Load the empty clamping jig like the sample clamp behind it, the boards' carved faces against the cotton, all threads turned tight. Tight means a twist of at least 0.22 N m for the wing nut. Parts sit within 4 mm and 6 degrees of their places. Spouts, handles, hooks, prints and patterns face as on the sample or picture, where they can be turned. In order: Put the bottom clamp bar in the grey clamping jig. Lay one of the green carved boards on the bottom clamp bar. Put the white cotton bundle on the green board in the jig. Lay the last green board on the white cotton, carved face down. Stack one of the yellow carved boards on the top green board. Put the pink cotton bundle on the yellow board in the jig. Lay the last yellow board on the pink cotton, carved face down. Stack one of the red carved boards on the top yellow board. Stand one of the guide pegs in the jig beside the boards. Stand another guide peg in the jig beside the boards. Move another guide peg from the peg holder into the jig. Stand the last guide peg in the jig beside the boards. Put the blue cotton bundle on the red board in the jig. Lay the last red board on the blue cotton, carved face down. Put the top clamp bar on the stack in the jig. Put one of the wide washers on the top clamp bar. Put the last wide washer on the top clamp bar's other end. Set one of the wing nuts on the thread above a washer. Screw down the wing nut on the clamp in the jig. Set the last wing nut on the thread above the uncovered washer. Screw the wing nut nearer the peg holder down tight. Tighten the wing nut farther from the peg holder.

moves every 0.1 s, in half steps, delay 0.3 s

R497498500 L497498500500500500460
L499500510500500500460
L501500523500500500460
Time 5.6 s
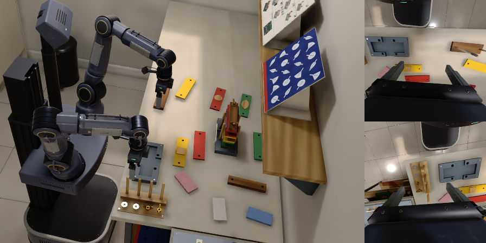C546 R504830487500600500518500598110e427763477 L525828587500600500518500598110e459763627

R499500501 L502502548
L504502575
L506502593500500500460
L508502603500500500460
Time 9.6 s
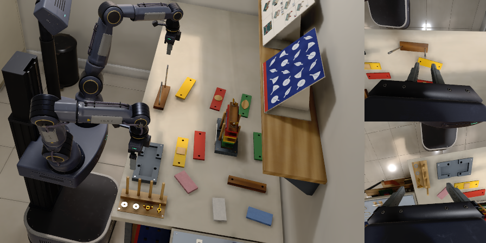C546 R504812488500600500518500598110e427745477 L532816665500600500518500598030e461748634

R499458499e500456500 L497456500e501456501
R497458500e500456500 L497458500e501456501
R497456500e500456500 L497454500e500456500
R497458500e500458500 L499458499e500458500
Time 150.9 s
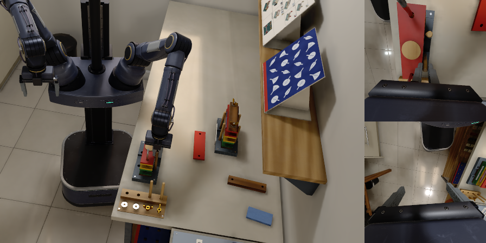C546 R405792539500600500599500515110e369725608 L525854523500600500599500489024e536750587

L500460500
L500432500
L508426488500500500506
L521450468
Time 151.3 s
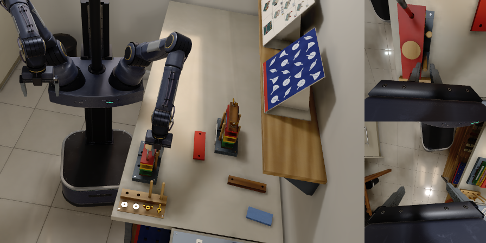C546 R405792539500600500599500515110e369725608 L526852523500600500599500489024e536749588

L533480441
L535500412
L523508396
L496510393
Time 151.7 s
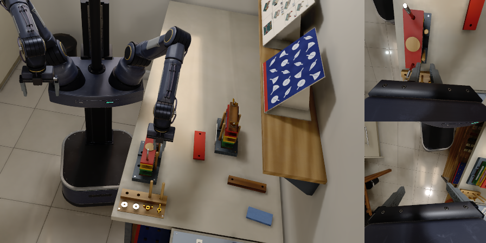C546 R404792539500600500599500515110e369725608 L528840519500600500599500489030e535749588

L468508399
L446508412
L445512433
L462520459
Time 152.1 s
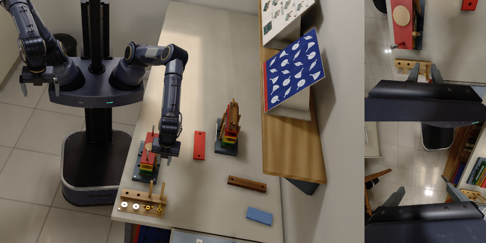C546 R405792539500600500599500515110e369725609 L531841497500600501599500489030e529764571

L482520484
L496512496
hold
hold
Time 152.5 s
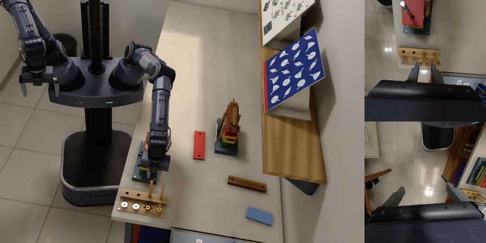C546 R404792539500600500599500515110e369725609 L522845485500600501599500489030e521774562

hold
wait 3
L499506504
L499514504
L500526503
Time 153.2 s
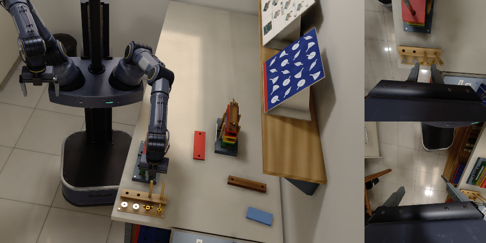C546 R404792539500600500599500515110e369725609 L522846484500600500599500489030e521774562

L500534503
L500530503499502501500
L499522504
L500510503
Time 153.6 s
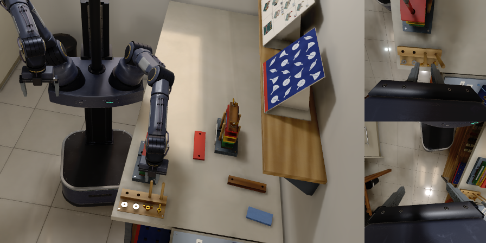C546 R404792539500600500599500515110e369725609 L522850484500600500599500489030e522776562

hold
L500498503
L499498504500500500470
hold
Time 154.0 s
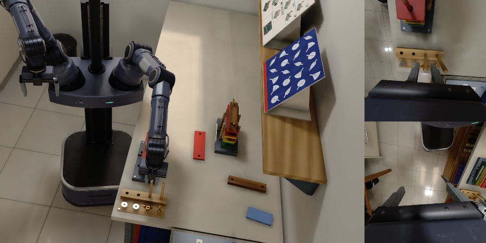C546 R405792539500600500599500515110e369725609 L522854485500600500599500488030e522777562

hold
hold
hold
hold
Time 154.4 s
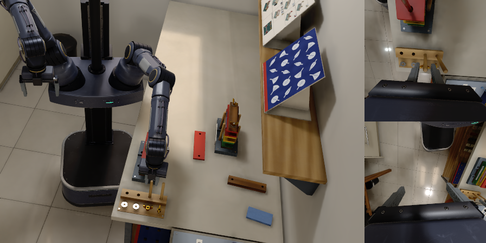C546 R404792539500600500599500515110e369725609 L522854485500600500599500488019e522776562

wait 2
L499482501
L499464501
L497442506
L493432513
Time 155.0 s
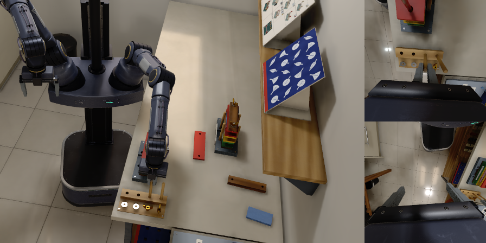C546 R405792539500600500599500515110e369725609 L522853485500600500599500488011e522776562

L476426532e505446527
L461430551e509430541
L452426567e508418553
L453428574e506422558
